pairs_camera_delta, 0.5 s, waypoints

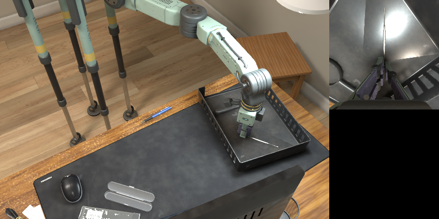R 276 80 1169, 4 65 76, -44 69 -57, 1. Camera 972, -3 -65 -76

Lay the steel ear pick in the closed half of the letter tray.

position x=+0 y=+0 z=+1 rotation rx=+0.5 ry=+0.1 rz=+0.4 grip=+13
